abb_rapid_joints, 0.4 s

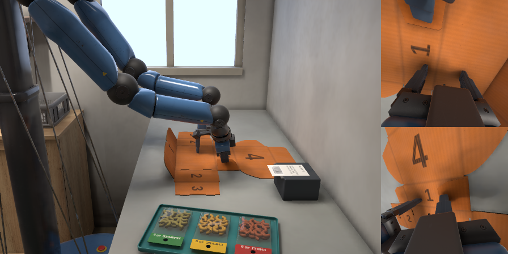R joints -10 31 47 25 -65 3, 632 -35 25, 17 42 -89, 1 -90 -43, 0. L joints -16 30 52 0 -83 -73, 579 74 17, -1 0 -100, -100 -2 1, 80. Torso joints 751. Base. Camera 494 -1216 568, 1 94 -33, 100 -1 0
T_ROB_R: MoveAbsJ [-9.5,31.2,46.7,25.4,-65.2,3.0], vmax, fine, tool0;
T_ROB_R: g_MoveTo 0.0;
T_ROB_L: MoveAbsJ [-15.9,30.0,52.0,-0.1,-82.6,-72.8], vmax, fine, tool0;
T_ROB_L: g_MoveTo 80.0;
Set_torso [751.4];
Set_base [0.0,0.0,0.0];

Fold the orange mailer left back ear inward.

T_ROB_R: MoveAbsJ [-9.5,32.5,42.8,25.5,-63.0,2.1], vmax, fine, tool0;
T_ROB_R: g_MoveTo 1.3;
T_ROB_L: MoveAbsJ [-10.7,29.4,59.0,-0.1,-88.4,-52.4], vmax, fine, tool0;
